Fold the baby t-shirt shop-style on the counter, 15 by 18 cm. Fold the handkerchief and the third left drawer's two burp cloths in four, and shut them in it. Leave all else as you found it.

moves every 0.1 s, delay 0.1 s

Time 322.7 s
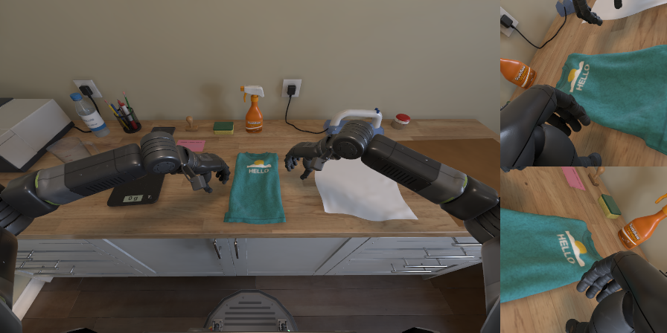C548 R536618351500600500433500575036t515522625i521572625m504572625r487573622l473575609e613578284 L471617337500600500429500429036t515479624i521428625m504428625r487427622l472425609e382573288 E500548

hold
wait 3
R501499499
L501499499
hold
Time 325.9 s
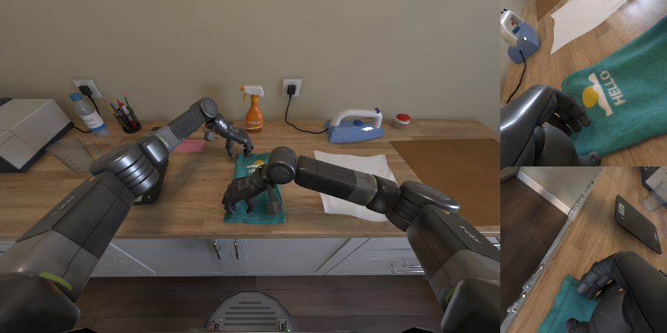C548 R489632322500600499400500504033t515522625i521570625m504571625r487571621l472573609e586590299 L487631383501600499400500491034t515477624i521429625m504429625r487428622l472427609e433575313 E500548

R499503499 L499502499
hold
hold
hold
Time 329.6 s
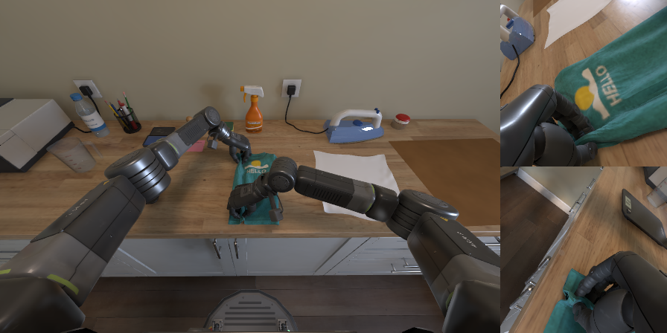C548 R491639323499600500400499504001t516543621i521558624m504559624r487558622l472559609e588593297 L488638384501600500400501491005t515465625i521446626m504445625r487448622l472448610e438577314 E500548

Rt501511496r500498500 Lt500492499i500507498m500505499
R501503498m500496499 Lt500496499i500502499m500506500
Lt500490498i499505499m500502499
Ri500490497r500499500l501499500 Lt501482494i498509497m500504498
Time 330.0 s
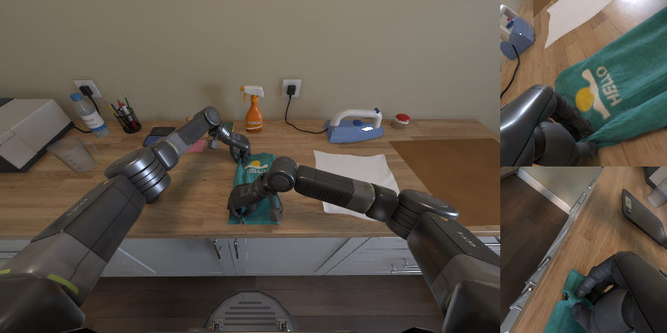C548 R491639323499600500400499504001t516543621i521558624m504559624r487555622l472557609e588593297 L488638384501600500400501491002t515465626i522448626m504449626r487452622l472451610e438577314 E500548

R500503499t501511496 Lt502474490i498513495m500505496
Rr500499500 Lt502472489i498515494m500507496
Rt501512495m501495498r500499500l500499500 L498503499
Rt501513495 L498502499
R501502498r500499500
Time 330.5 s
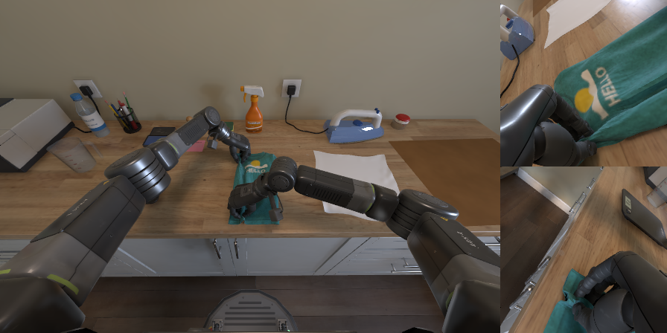C548 R491639323499600500400499504001t516543622i522558625m504558625r487554622l473556609e588593297 L488638384501600499400501491001t514463626i518448626m503448626r487453622l472451610e438577314 E500548

hold
Ri499489496
R500503498
L499503499
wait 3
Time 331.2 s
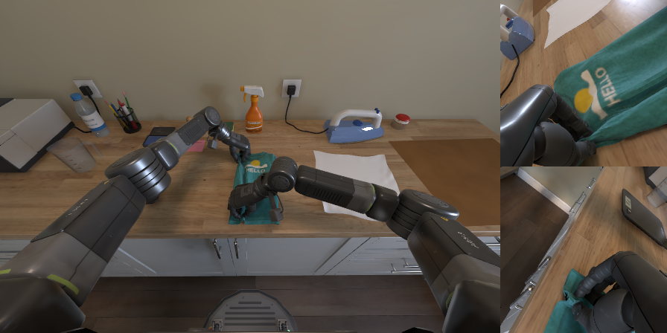C548 R491639323499600500400499504001t516542622i521558625m504558625r487554622l473556609e588593297 L488638384501600499400501491001t514464626i518448626m503448625r487453622l472451610e438577314 E500548

hold
L499502498
hold
R500502499
hold
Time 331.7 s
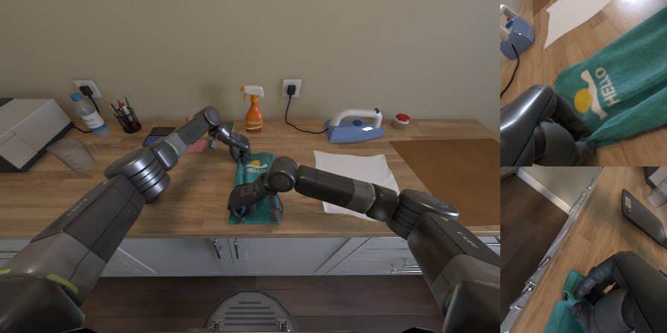C548 R491639323500600500400500504001t516542622i521558625m504558625r487554622l473556609e588593297 L488638383501600500400501491001t514463626i518448626m503448625r487453622l472451610e438577314 E500548

hold
R500498498500499499500 L499498499
R501493498500499498500 L499493499500500499500
R501486498500499497500r500499500 L500485499501501498500
R502479498500500497500l500499500 L502478499501501497500
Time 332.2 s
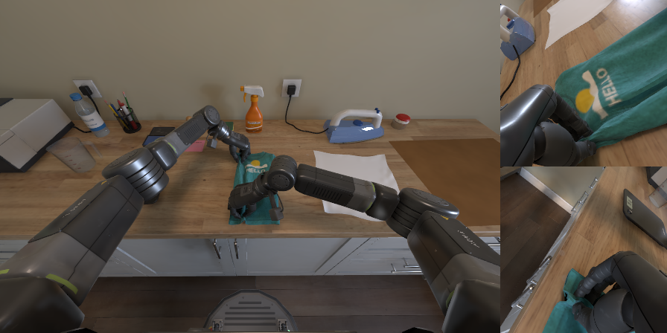C548 R492636322502600500400502503001t516543622i521558625m504558625r487554622l473556609e587591298 L488636383502600500400502492001t514463625i518448626m503448625r487453622l472451610e436577313 E500548

R504475497500500496500 L504473499501500496500
R507473497500500494500 L507472499502499494500
R510473499500500493500 L511473498503498493500
R512475499500500492500 L514475498504498492500
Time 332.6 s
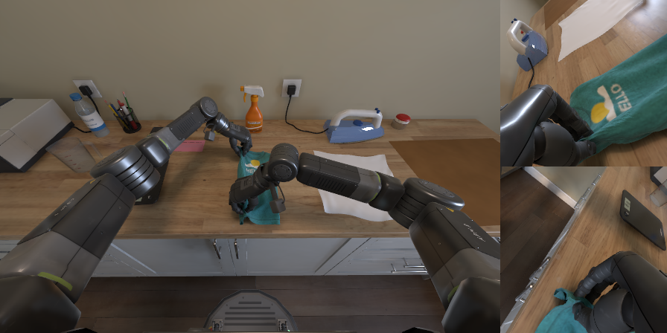C548 R495626322509600500400509503001t516542622i521558625m504558625r487553622l472555609e588585301 L491625383509600502401509491001t514463625i518448626m503448625r487453622l472451610e431575313 E500548

R515478500500500491500 L517477498504498491500
R518480499500499491500 L519478498504498491500
R520482499500500491500 L520480498504498491500
R522484499500500491500 L521483498504499491500
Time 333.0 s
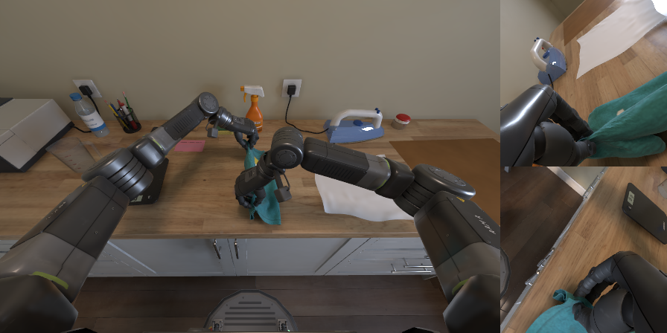C548 R501619322519598500402519503001t516542622i521558625m504558625r487553622l472555609e589580303 L498618383519598508403520489001t514463625i518448626m503448626r487453622l472451610e428576312 E500548

R523486499500500490500m500495498 L523485498504499491500e501503498
R523487499500500490500 L524486498505499491500
R524489499500500490500 L524487498505499491500
R524491499500500490500 L525489498504499490500
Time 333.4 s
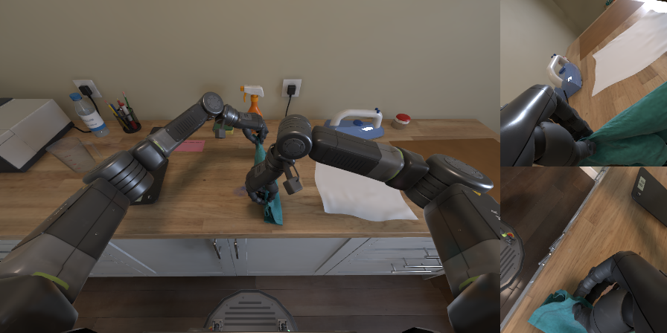C548 R512613322534594500406534503001t516542622i521558625m504558624r487553622l472555609e592572304 L508611383532593515407534489001t514463625i518447626m503447626r487453622l472451610e428579312 E500548

R525493499500500490500 L526491498504499490500
R525496499500500490500 L526495498505499491500
R526499499500500491500 L527498498505499491500
R526502499500500492500 L526501498504500491500
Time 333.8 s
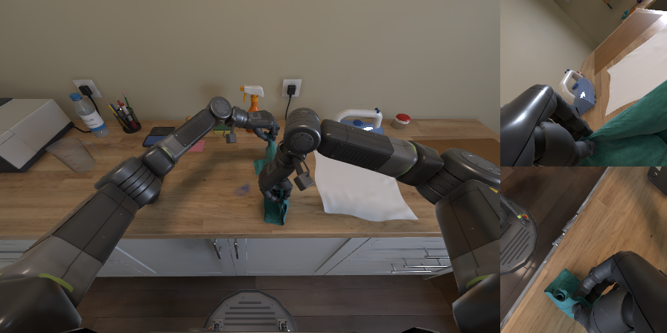C548 R523612322546589500411546503001t516542622i521558625m504558624r487553622l472555609e595569303 L520609383544587520412547491001t514463625i518447626m503447626r487453622l472451610e433583311 E500548

R523505499500500493500 L525503498503500492500
R521507499500500493500 L522505498503500493500
R515506499500500495500 L516505498502500495500
R511504498500500496500 L511504498502500496500
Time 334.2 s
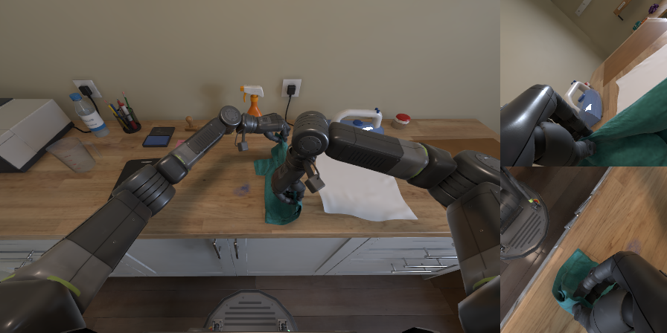C548 R531614322553585500415553503001t516542622i521558625m504557624r487553622l472555609e598568301 L528611383552582523416554493000t514463625i518447626m503447626r487453622l472451610e438587310 E500548

R505502498 L505501498
hold
Rt501514494
L499499499
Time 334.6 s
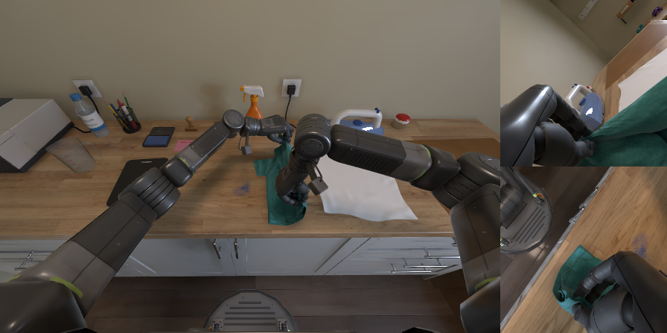C548 R533615322555584500416555503001t516542622i521558625m504557624r487553622l472555609e599568300 L531611383554581524418557493000t514463625i518447626m503447626r487453622l472451610e441588309 E500548

hold
hold
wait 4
R496500499e496497503 L496500499500500499500
R492501499500500499500 L492501499
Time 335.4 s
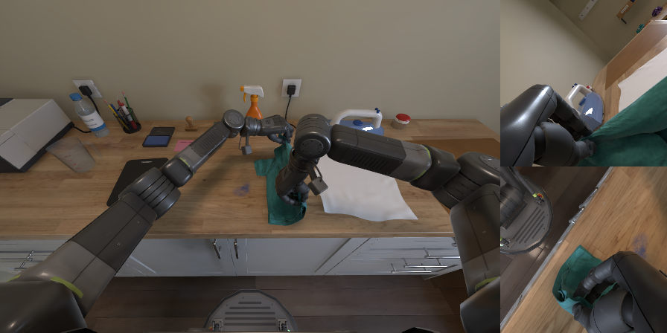C548 R533615322555584500416555503001t516542622i521558625m504557624r487553622l472555609e599568300 L530612383554581524418557493000t514463625i518447626m503447626r487453622l472451610e441588309 E500548

R488503499 L487503499500500498500
R485505498501500498500 L484504499500500498500
R483507498 L482507499500500497500e489505497
R482508498501500498500 L481509499e489505497
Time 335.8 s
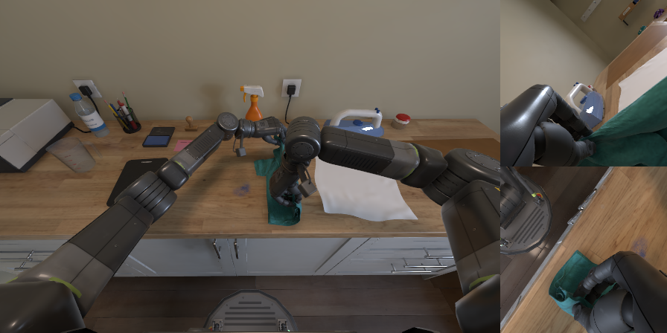C548 R528617322557582500418557504001t516542622i521558625m504557624r487553622l472555609e594569303 L525614383556579524420559494000t514463625i518447626m503447626r487453622l472451610e437591307 E500548

R483510499 L481511499
R484511499 L483511499
R485512499 L484512499
R486513499 L484514499
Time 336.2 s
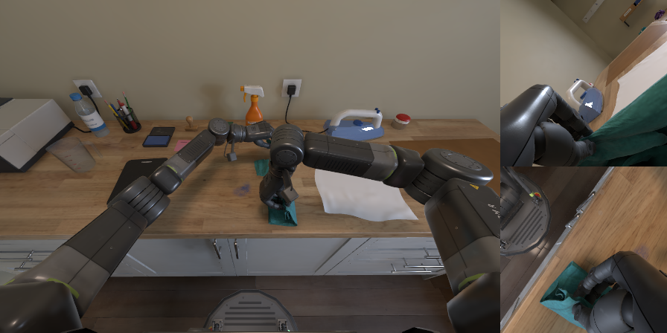C548 R521622322558582501418558504001t516542622i521558625m504557624r487553622l472555609e588571306 L518619383557579524420560493000t514463625i518447626m503447626r487453622l472451610e434593306 E500548

R486513500 L484513499
R485513500 L483512500
R484512499 L483512499
R484511499 L483512499
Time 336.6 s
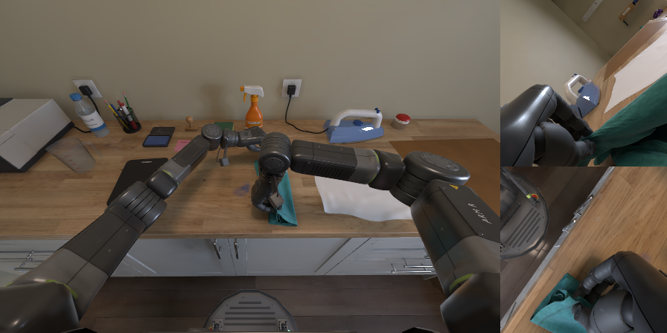C548 R516627322558582500418558504001t516542622i521558625m504557624r487553622l472555609e583575308 L512625383557579524420560493000t514463625i518447626m503447626r487453622l472451610e432596304 E500548

R483509499 L483511499
R483509499 L482511498
R482508499 L482510498
R482508500 L482509499
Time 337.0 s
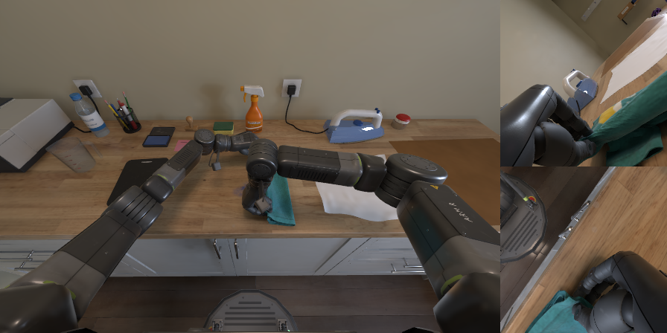C548 R509631322558582500418558504001t516542622i521557625m504557624r487553622l472555609e576577309 L505630383557579524420560493000t514463625i518447626m503447626r487453622l472451610e429598302 E500548

R482507500 L482508499
R482506499 L481509499
R483504499 L482508499
R485503499 L485505499
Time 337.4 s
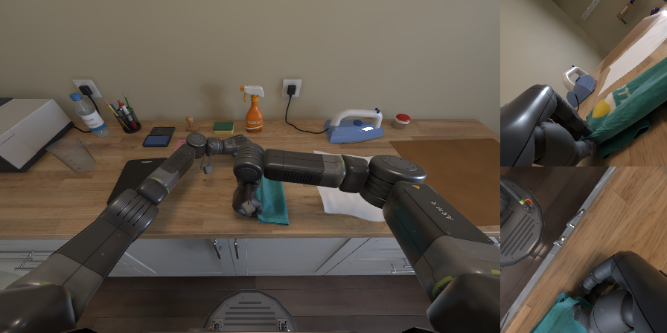C548 R502634323558582500418558504001t516542622i521557625m504557624r487553622l472555609e570579310 L497633383557579524420560493000t514463625i518447626m503447626r487453622l472451610e427599301 E500548

R488502499 L488503498
R492502499 L491502499
R496500499
L499499499
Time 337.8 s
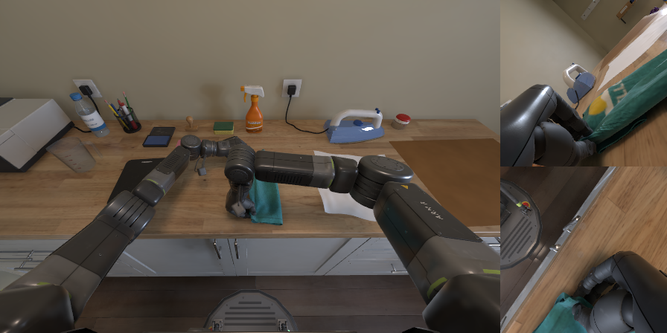C548 R498635323558582501418558504001t516542622i521557625m504557624r487553622l472555609e566580311 L493635383557579524420560493000t514463625i518447626m503447626r487453622l472451610e426599301 E500548

hold
hold
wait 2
R499496499 L499496499
R498493499 L497493499
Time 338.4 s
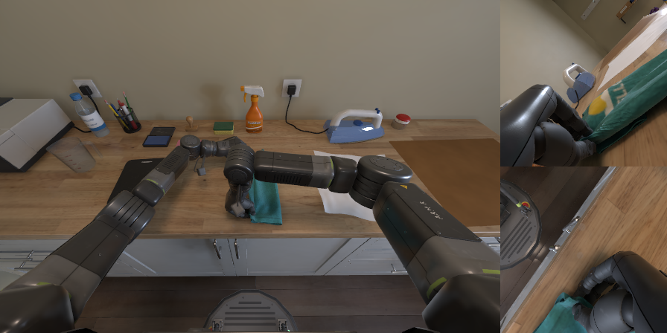C548 R498635323558582501418557504001t516542622i521557625m504557624r487553622l472555609e566580311 L493635383557579524420560493000t514463625i518447626m503447626r487453622l472451610e425599301 E500548

R495491499499501500500 L493490500
R493491499 L490490500
R490494499 L487493500e491494502
R488498499 L486498499
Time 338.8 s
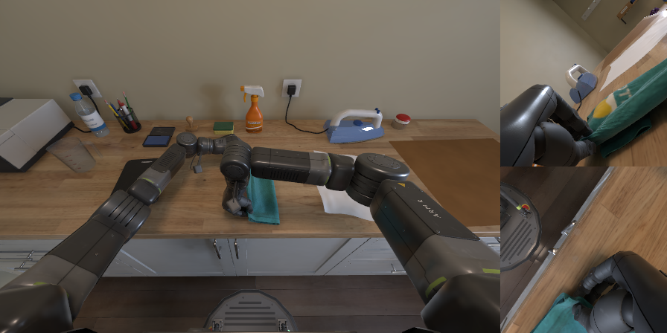C548 R495632323558582499418558504001t516542622i521557625m504557624r487553622l472555609e564579312 L490632384557579524420560493000t514463625i518447626m503447626r487453622l472451610e423598300 E500548

R488503498 L486503499
R491506499 L489506498
R494507499 L492507499
R498506499 L496507499
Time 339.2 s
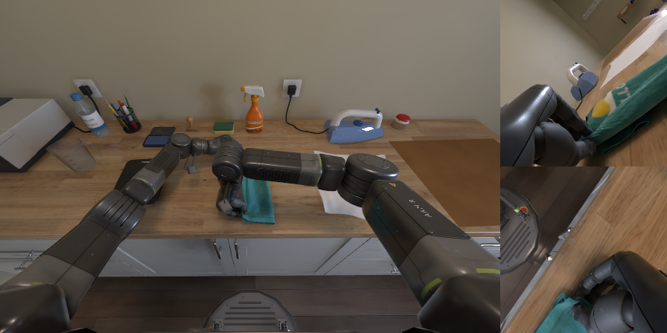C548 R491634323558582499418558504001t516542622i521557625m504557624r487553622l472555609e560579312 L485633384557579524420560493000t514463625i518447626m503447626r487453622l472451610e421598300 E500548

R500504499 L500504499
hold
hold
hold
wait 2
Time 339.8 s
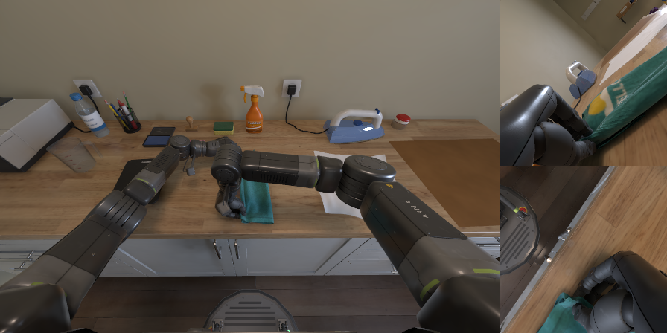C548 R491636323558582499418558504001t516542622i521557625m504557624r487553622l472555609e559580312 L484635384557579524420560493000t514463625i518447626m503447626r487453622l472451610e421598300 E500548

R502499499
hold
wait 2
R501495499500500501500 L502495499
R502492499500500502500 L502491499500500501500
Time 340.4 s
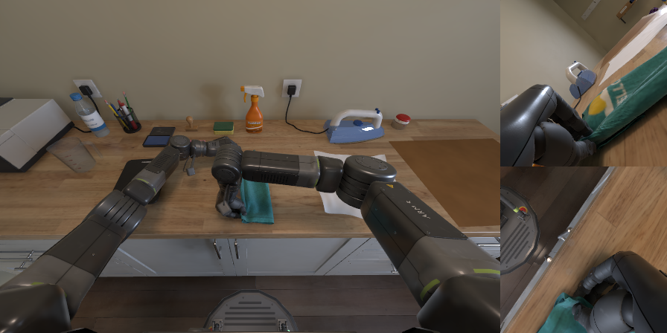C548 R491635323557582499418557504001t516542622i521558625m504557624r487553622l472555609e559580312 L485635384557579524420560493000t514463625i518447626m503447626r487453622l472451610e421598300 E500548

R503488499500500503500e507493502 L503485499500500502500
R504485498500500503500 L504482498500500503500
R506482498500500503500 L506479498499499503500
R508480498500500504500 L507477498499499504500
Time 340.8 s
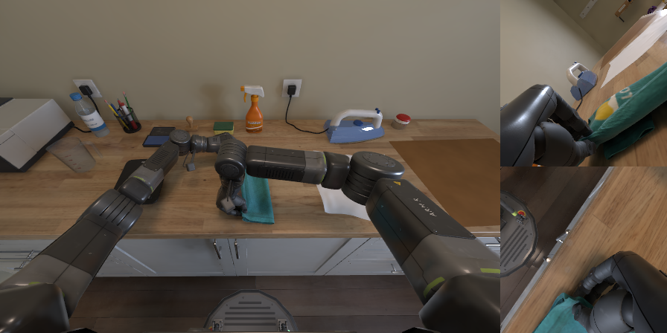C548 R492630322554584499416554504001t516542622i521558625m504557624r487553622l472555609e563578312 L486629384554581524418557493000t514463625i518447626m503447626r487453622l472451610e418596300 E500548

R509480499500500504500 L509477499500499504500
R510481499500500505500 L511477499500499505500
R512482499500500505500 L514479499499499505500
R514483499500500506500 L515480499499500506500
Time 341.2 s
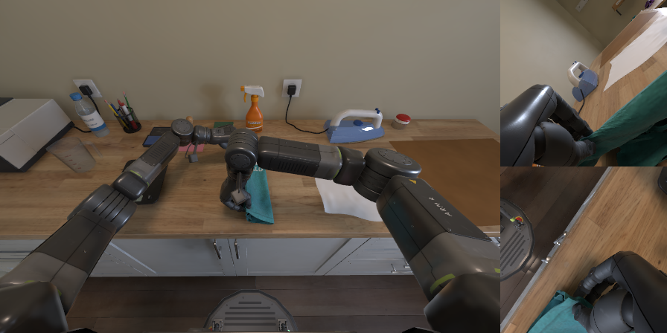C548 R495623322549587500413549504001t516542622i521558625m504557624r487553622l472555609e568576312 L489621384549584524415552491000t514463625i518447626m503447626r487453622l472451610e416594301 E500548

R515485499500500506500 L517481499499500506500
R516486499500500506500 L519482499499499506500e504483511
R516488499500500505500 L519485499499499505500
R515490499500500504500 L517487499499499504500
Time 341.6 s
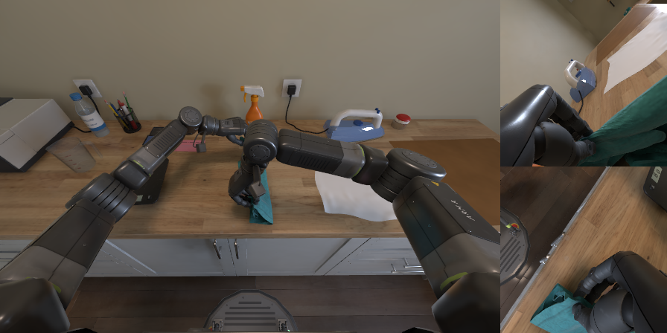C548 R501617322541591500409541504001t516542622i521558625m504557624r487553622l472555609e579574309 L496614384541588523411544490000t514463625i518447626m503447626r487453622l472451610e417586306 E500548

R512493499500500503500 L513491498499500503500
R509494499500500503500 L509493499499500503500
R505497498 L505497499
hold
